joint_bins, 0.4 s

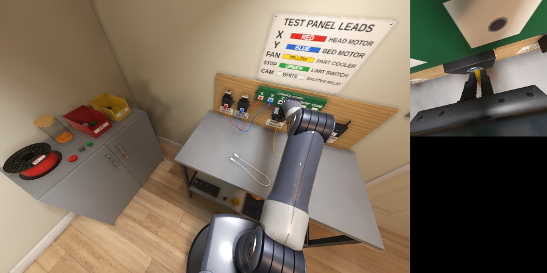R joints 10 65 42 -1 42 1, 791 -125 935, 50 -10 -86, -18 -98 0, 12. Torso joints 514. Base. Camera 15 173 1537, 64 16 -75, 25 -97 0

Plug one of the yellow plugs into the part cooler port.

128 120 144 128 120 128 0 128 128 128 128
